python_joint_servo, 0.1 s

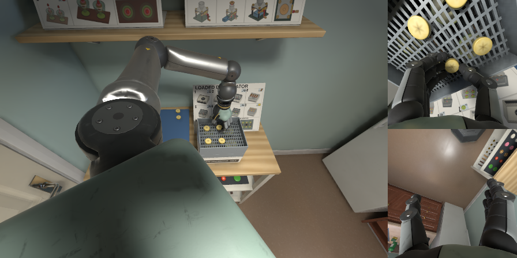R joints -36 139 49 110 -77 35 58, 489 -272 459, 0 0 -100, 0 100 0, 126, tips 0 -75 145, 23 74 147, 0 74 147, -23 74 147. L joints 82 67 -99 100 -75 -6 53, 474 414 166, 0 0 -100, -34 94 0, 26, tips 0 22 145, 23 -18 146, 0 -22 147, -23 -18 147. Torso joints 924. Base. Head 58 52. Camera 95 65 783, 33 52 -79, 85 -53 0
right.servo_j([-0.622, 2.421, 0.852, 1.916, -1.336, 0.619, 1.016])
right.gripper.move(0.126)
right.move_thumb(0.000, -0.075, 0.145)
right.move_index(0.023, 0.074, 0.147)
right.move_middle(0.000, 0.074, 0.147)
right.move_ring(-0.023, 0.074, 0.147)
left.servo_j([1.440, 1.171, -1.720, 1.745, -1.313, -0.100, 0.917])
left.gripper.move(0.026)
left.move_thumb(0.000, 0.022, 0.145)
left.move_index(0.023, -0.018, 0.146)
left.move_middle(0.000, -0.022, 0.147)
left.move_ring(-0.023, -0.018, 0.147)
torso.move(0.924)
base.move(0.000, 0.000, 0.000)
head.move(1.008, 0.910)

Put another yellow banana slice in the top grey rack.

right.servo_j([-0.623, 2.422, 0.851, 1.913, -1.336, 0.619, 1.014])
left.servo_j([1.440, 1.171, -1.719, 1.746, -1.311, -0.101, 0.916])
left.gripper.move(0.011)
left.move_thumb(0.000, 0.020, 0.143)
left.move_index(0.023, -0.017, 0.146)
left.move_middle(0.000, -0.019, 0.145)
